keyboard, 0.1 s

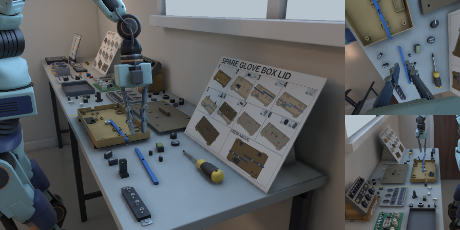R -106 325 830, 5 99 -14, 93 0 36, 22. Base. Camera 422, 0 33 94, 100 1 0

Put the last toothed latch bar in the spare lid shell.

> d7 f9 s11 i2 j1
